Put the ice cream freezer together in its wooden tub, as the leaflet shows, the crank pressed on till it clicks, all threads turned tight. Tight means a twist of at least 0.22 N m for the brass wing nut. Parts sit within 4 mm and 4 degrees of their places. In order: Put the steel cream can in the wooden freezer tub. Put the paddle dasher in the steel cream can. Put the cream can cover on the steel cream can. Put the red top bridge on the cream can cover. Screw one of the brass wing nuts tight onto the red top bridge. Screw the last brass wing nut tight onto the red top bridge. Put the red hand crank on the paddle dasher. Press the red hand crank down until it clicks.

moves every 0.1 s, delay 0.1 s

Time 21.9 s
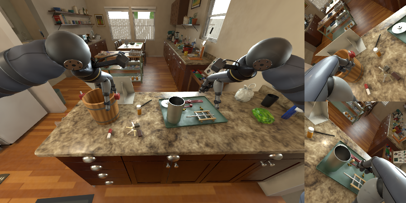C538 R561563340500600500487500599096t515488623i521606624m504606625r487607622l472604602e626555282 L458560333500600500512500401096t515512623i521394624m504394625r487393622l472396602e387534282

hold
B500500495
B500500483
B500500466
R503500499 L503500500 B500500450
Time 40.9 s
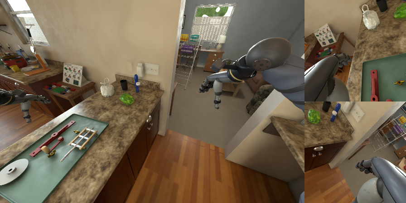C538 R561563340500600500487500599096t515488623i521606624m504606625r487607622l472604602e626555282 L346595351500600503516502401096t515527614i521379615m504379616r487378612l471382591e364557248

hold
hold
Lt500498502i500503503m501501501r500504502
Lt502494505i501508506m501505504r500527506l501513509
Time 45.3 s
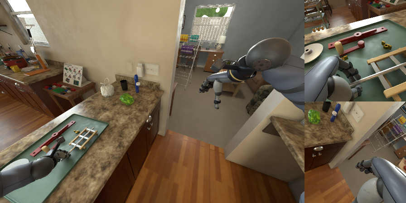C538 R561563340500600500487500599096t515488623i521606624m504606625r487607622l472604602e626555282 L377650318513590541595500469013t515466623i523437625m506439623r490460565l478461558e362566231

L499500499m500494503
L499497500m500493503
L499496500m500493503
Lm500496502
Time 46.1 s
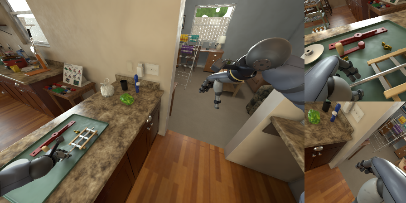C538 R561563340500600500487500599096t515488623i521606624m504606625r487607622l472604602e626555282 L377649318513590541595500469022t515472625i524435625m506433626r490460566l478461559e362565230

Lt501489499i498507499m498508497
Lt502488498i498507498m498508496r500502501
Lt502487497i499508497m500508496r500502502
Lt502487496i499508497m500507497
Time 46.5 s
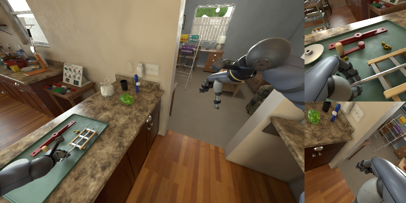C538 R561563340500600500487500599096t515488623i521606624m504606625r487607622l472604602e626555282 L377649318514590541595500469007t516463624i522441624m504441623r490462567l478461559e362565230

Lt502486496
Lt502484495m500507497r500501502
Lt501483494
Lt501484494r500501502
Lr500501502
Lr500501502
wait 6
L499500500r500501502
hold
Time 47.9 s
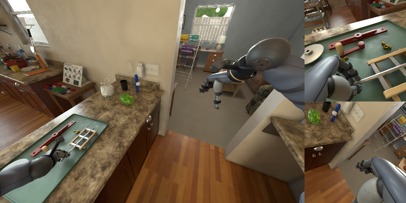C538 R561563340500600500487500599096t515488623i521606624m504606625r487607622l472604602e626555282 L377649318514590541595500469004t515461624i521441624m504442623r490465572l479461559e362565230

hold
Lr500501502
hold
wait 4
L500493502494499502500
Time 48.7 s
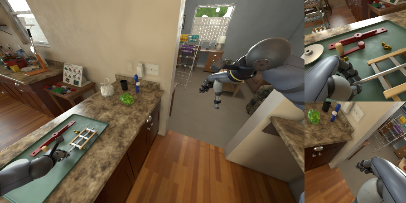C538 R561563340500600500487500599096t515488623i521606624m504606625r487607622l472604602e626555282 L377649318514590541595500469004t515461624i521441624m504442623r490467576l479461559e362565230

L500484505488499505500
L502469510482500506500
L504457515478500507500
L507451521475500508500e507495544
